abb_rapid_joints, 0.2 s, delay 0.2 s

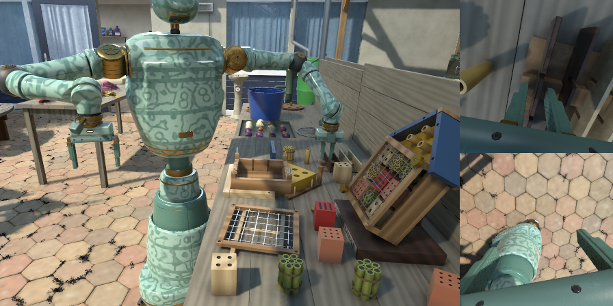R joints 62 75 -68 128 111 -106 97, 346 -330 164, 0 0 -100, -20 -98 0, 110. L joints 21 91 -55 89 109 -61 -15, 296 593 43, -1 -1 -100, 46 89 -1, 25. Torso joints 382. Base. Camera 1301 -296 514, -87 37 -34, 39 92 1
T_ROB_R: MoveAbsJ [62.3,75.4,-68.4,128.2,110.8,-105.5,96.7], vmax, fine, tool0;
T_ROB_R: g_MoveTo 110.0;
T_ROB_L: MoveAbsJ [21.0,91.2,-54.6,88.6,109.5,-60.7,-14.6], vmax, fine, tool0;
T_ROB_L: g_MoveTo 24.7;
Set_torso [381.7];
Set_base [0.0,0.0,0.0];

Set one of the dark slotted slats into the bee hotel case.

T_ROB_R: MoveAbsJ [62.3,75.5,-68.4,128.2,110.8,-105.4,96.7], vmax, fine, tool0;
T_ROB_L: MoveAbsJ [21.7,94.9,-53.6,91.6,112.1,-62.7,-13.8], vmax, fine, tool0;
T_ROB_L: g_MoveTo 0.0;
Set_base [0.0,0.2,0.0];
